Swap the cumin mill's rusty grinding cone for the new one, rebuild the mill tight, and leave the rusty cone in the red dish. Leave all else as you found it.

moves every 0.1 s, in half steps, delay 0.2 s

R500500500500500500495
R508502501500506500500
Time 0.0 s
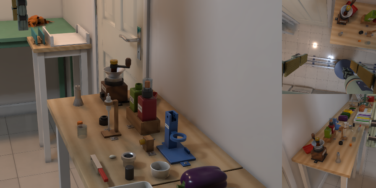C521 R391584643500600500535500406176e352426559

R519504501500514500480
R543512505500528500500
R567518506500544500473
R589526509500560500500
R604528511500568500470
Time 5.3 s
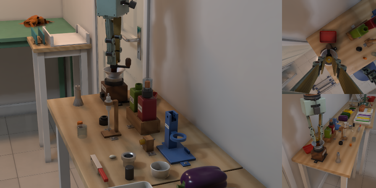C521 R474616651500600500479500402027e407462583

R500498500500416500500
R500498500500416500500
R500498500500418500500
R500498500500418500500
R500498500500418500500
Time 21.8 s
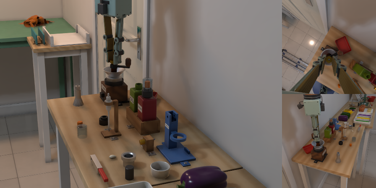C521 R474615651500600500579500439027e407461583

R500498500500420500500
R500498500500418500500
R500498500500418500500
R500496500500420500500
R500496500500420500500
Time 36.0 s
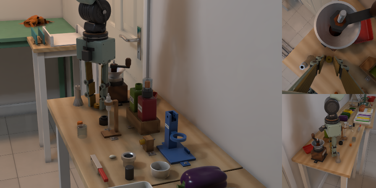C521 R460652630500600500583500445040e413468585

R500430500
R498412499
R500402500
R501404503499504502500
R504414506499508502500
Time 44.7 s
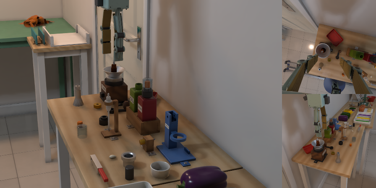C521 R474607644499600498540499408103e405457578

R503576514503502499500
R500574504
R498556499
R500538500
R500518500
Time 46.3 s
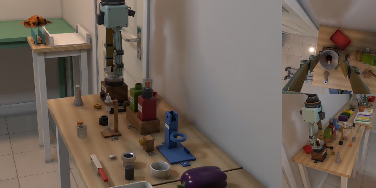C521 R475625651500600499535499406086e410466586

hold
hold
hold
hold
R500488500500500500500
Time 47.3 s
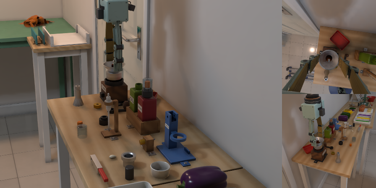C521 R474616651500600500535500406086e407461583

R498412495
R491432485
R481466468
R469496450
R460526436
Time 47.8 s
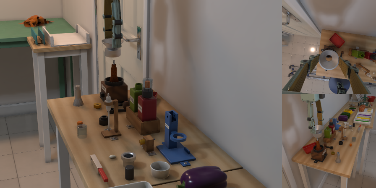C521 R472596648500600500535500406086e400452575

R455546427
R456564430
R459572433
R460576436
R461574438
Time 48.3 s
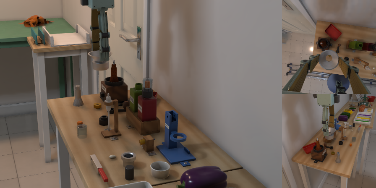C521 R462607632501600501535501406086e397446569

R461574438
R461574438
R466576442
R470572453
R480566470
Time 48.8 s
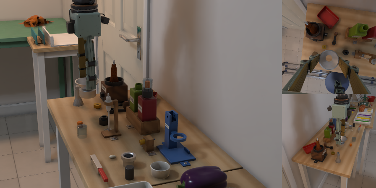C521 R451630614501600501535501406086e401448568

R489554485
R498536495
R499522497
R498506499
hold
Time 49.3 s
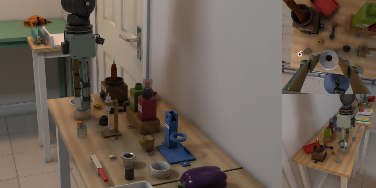C521 R449643609500600500535500406086e406454572

hold
hold
R500500500500500500517
hold
hold
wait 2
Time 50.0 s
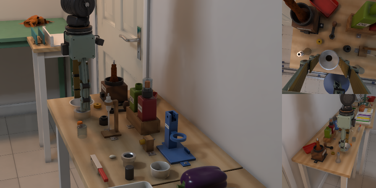C521 R448643609500600500535500406093e407454572

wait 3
R500488500
R502472501500500500497
R504446506
R509426515500500500485
R522420535501500498500
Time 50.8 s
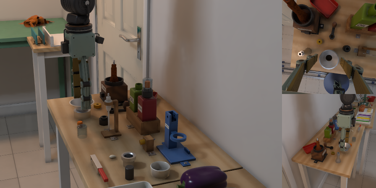C521 R449640609500600500535500406104e405453571

R536426558501500498484
R545438573501500498500
R548442578502500496482
R549442579
R552444582502500496481
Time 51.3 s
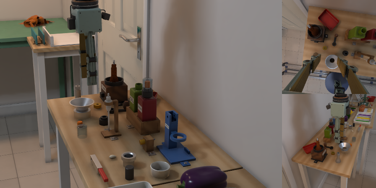C521 R456620622502600501535500406073e398447569

R553452585502500494500
R553464585502500494487
R546486576504500495500
R539508562504500495500
R525538539
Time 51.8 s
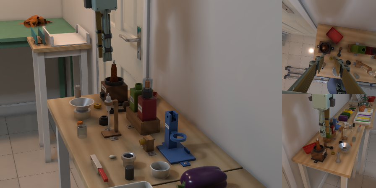C521 R470607644505600501535499406040e400453577

R513560521
R506568507
R502562501
R500548500
R500534500
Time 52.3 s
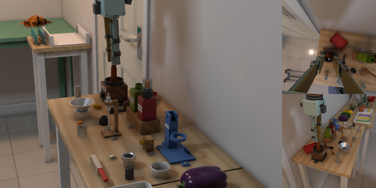C521 R474617651506600501535499406040e405460583

R500518500
hold
hold
R500498500500500500460
hold
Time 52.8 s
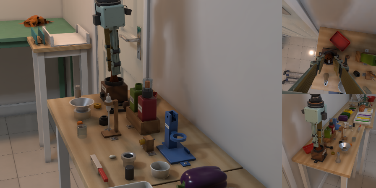C521 R474625651506600502535500406040e407463585

hold
hold
hold
hold
hold
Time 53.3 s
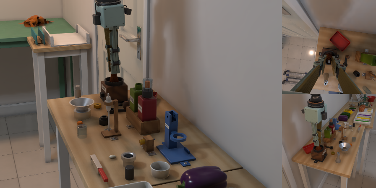C521 R474625651506600502535500406022e407463585

hold
R500488500
R500470500
R500440500
R500418500
R500400500
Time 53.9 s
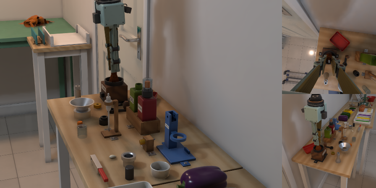C521 R474621651506600502535500406021e405460583

R500396500
R510414498
R523442497
R546488493
R562526491
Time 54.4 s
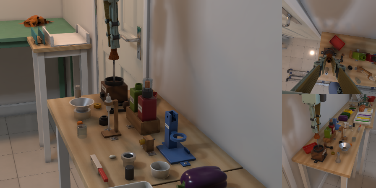C521 R475597651507600502535500406021e399452576

R572562489
R570580488
R567590489
R563594489
R551592491
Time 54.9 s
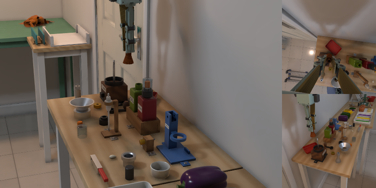C521 R492608648505600502535500406021e414465579

R540586493
R526564496
R513540499
R504516500
R500506500
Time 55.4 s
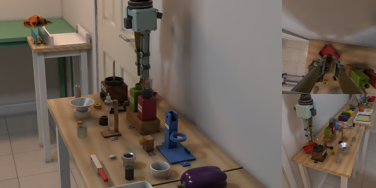C521 R503629646505600502535500406021e424476583

hold
hold
R503510499
R505522498
R506540500
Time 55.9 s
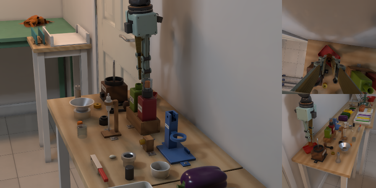C521 R503631646506600502535500406021e425477583

R502546501
R502536501
R500520500
R498506499
R500504500
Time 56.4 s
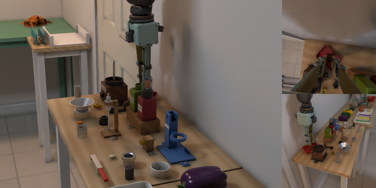C521 R504641646506600502535500406021e428483585

hold
hold
R500500500500500500517
hold
hold
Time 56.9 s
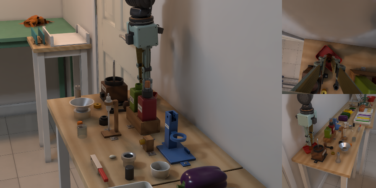C521 R504641646506600502535500406021e428483585

hold
hold
hold
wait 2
R500488500
R498472499
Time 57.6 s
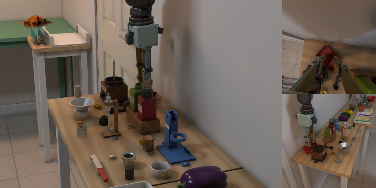C521 R504641646506600502535500406038e428483585

R498446499
R496428498
R479412498
R458410496499500502500
R438418494
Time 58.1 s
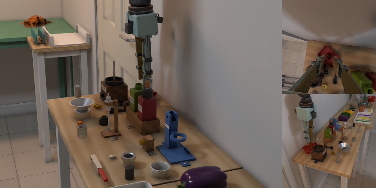C521 R503626646507600503535500406039e423474582

R424430490498500504500
R411444489498500506500
R403458488
R397480487495500507500
R395498487
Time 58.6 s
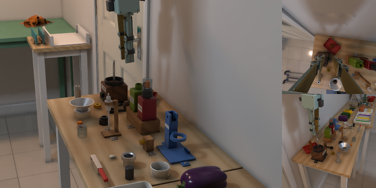C521 R482609643506600503535501406039e406456575

R400524486497500507500
R404544486497500507500
R410560488497500507500
R415566491
R424562490498500506500
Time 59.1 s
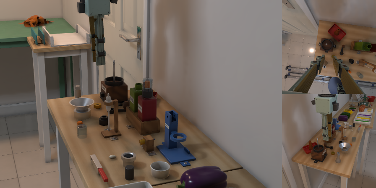C521 R459614640504600501535500406039e397450575

R435554490
R453538493500500506500
R469524496
hold
R496504498
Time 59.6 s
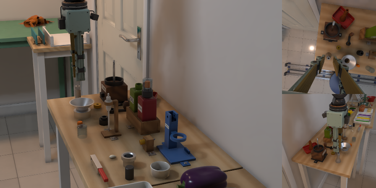C521 R442628638501600500535500406039e393451581

hold
hold
hold
R500514500
R500530500
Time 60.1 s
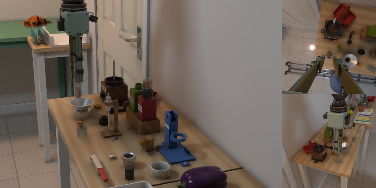C521 R441629638500600500535500406039e393452581

R500546500
R499552497
R501548498
R500538500
R500518500
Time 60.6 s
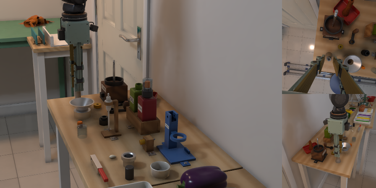C521 R441640638500600500535500406039e398458586

hold
hold
R500498500500500500462
hold
hold
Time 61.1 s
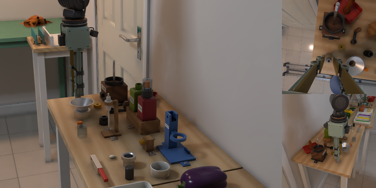C521 R441642638500600500535500406039e399459587

hold
hold
hold
hold
hold
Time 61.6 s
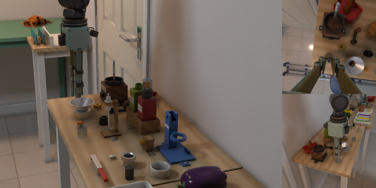C521 R441642638500600500535500406020e399459588

R500488500
R502470501
R507442503500504500500
R518422508500508500500
R537410515500514500500
R554408522500520500500
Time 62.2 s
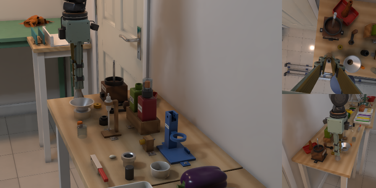C521 R442634638500600500533500406020e397456585

R562410524499524502500
R564412524500524500500
R565414527501524498500
R566418528501524498500
R572438530501524498500
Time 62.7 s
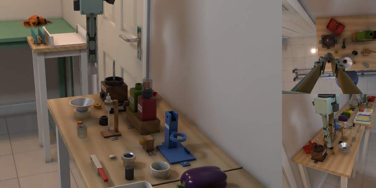C521 R456610644499600500515500401020e395450577

R575462529501522498500
R562486524501516498500
R539498516501510498500
R518502510
R506502502
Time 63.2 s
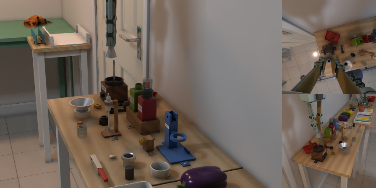C521 R474598651498600499495499400020e403455578

hold
hold
R499508502
R499514502
R500518500
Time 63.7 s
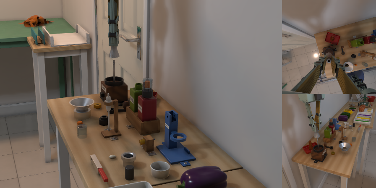C521 R475599651500600500495500400020e403455578

R498514499
R498512499
R500508500
R500504500
hold
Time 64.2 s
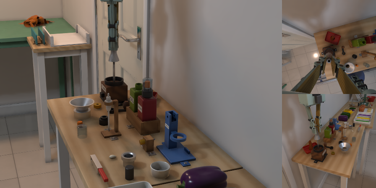C521 R474602651500600500495500400020e403456579

hold
hold
R500516500
R500534500
R502552501
R500556500
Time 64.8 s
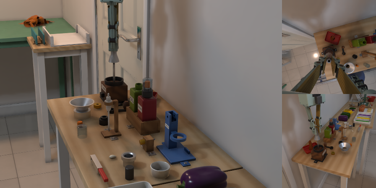C521 R474604651500600500495500400020e404457580

R500556500501494498500
R498548499501486498500
R500534500500476500500
R500522500500470500500
R500512500500468500500
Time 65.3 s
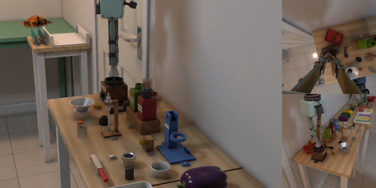C521 R474619651500600500502500400020e408463584

R500508500500468500500
R500510500500468500500
R500510500500468500500
R500512500500474500500
R500514500500482500500
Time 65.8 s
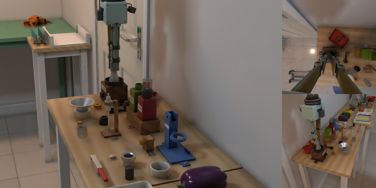C521 R474623651500600500531500405020e409465585

R500508500500490500500
R500502500
hold
hold
R500500500500500500518
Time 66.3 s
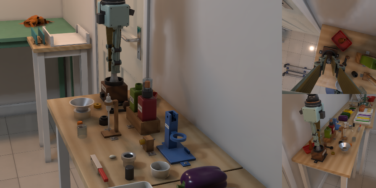C521 R474625651500600500543500410020e410466586

hold
hold
hold
hold
hold
